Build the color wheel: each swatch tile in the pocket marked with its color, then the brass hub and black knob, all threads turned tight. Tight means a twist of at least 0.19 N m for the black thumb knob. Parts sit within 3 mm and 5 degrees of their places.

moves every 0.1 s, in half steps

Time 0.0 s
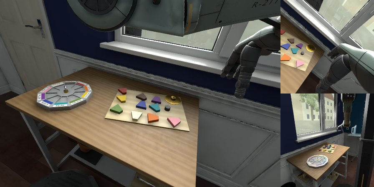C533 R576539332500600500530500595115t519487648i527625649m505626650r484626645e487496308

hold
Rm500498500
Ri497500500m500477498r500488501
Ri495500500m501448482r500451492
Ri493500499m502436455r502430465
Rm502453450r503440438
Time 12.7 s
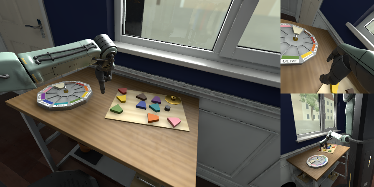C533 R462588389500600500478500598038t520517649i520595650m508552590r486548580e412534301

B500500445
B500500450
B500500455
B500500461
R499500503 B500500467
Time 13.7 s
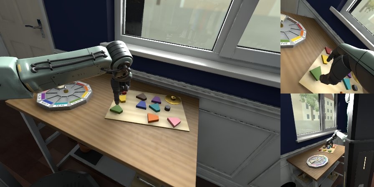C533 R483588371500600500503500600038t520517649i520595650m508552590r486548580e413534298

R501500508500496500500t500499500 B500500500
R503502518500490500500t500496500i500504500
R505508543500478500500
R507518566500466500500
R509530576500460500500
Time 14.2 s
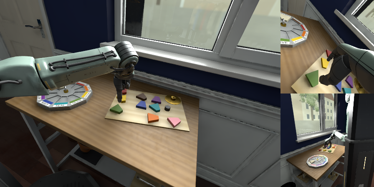C533 R484590380500600500487500599043t520513649i520599650m508552590r486548580e422535303

R510540573500462500500t500499500
R506532551501472502500
R503518525503484501500
R501508508
hold
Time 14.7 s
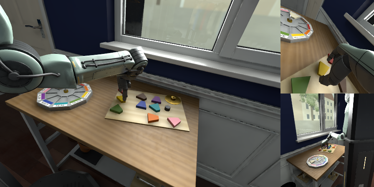C533 R485598392500600500465500594044t520513649i520599650m508552590r486548580e433533312

hold
R500514500t500502500i500499500
R500528500t500505500i500496500
R500528500
R500520500t500505500i500496500
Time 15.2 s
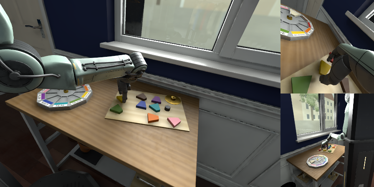C533 R485602392500600500465500594039t520516649i520596650m508552590r486548580e434533313

R500512500t500504500i500495500
Rt500504500i500495500
R500500500t500504500i500495500
Rt500504500i500494500
Rt500504500i500494500
Ri500495499m500500499r500500499
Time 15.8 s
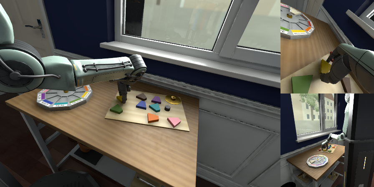C533 R485604392500600500465500594031t519521649i520589651m508552590r486548580e434533313

Rt501508498i501491498m500500497r500500497
Rt501513497i501488497m500500496r500500496
R500498500t501513498m500500496
R500488500t501514498i501487498m500500496r500500497
R500474500m500500496r500500497
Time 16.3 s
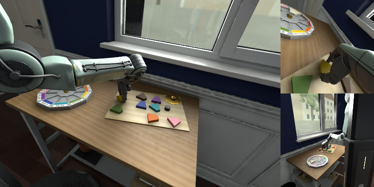C533 R485603392500600500465500594029t520522648i519588650m508552584r486548575e434533313

R498450501500502500500m500500496r500500497
R494432500498504501500m500500496r500501497
R481442501498514501500m500500496r500501497
R468464499500528500500
R453484500500542500500i502487498m500501497r500501497
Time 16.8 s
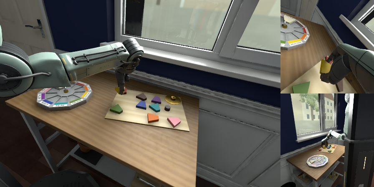C533 R481589392500600500477500597029t520522648i519588650m508553578r486549571e428534308

R443496502500552500500
R443500502500552500500
R449500500500548500500t500513498m500501499r500502498
R453502500500546500500
R456502501502542499500
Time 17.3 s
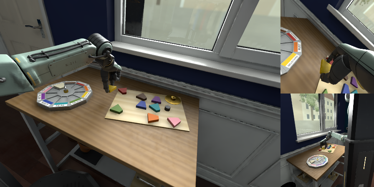C533 R467588392500600499524501597030t519522648i519588650m508554576r486552567e413534293

R460500502502538499500
R460500502500538500500
R460500502501538502500
R462500501503536501500
R462500501500536500500
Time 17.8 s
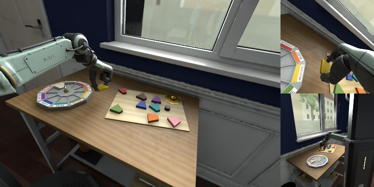C533 R456588393500600500556500583030t519522648i520588650m508554576r486552567e413533284

R460500502500538500500
R458500503500540500500
R456500503501542502500
R456500503501544502500
R451500501500550500500
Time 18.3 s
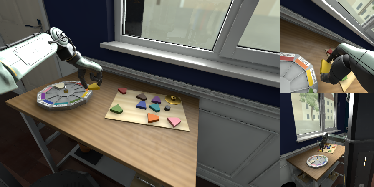C533 R444588393500600501584500555030t519522648i520588650m508554576r486552567e419534286

R445500501498552501500
R439500503499556503500
R437500504499560503500
R444500504498554501500
R452500503496542501500
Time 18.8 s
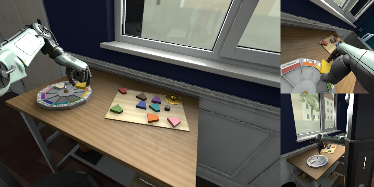C533 R429588394501600502600499506030t519522648i520588650m508554576r486552567e419535303

R468500501497528503500
R483502500497514503500
hold
R500500500499502503500
hold
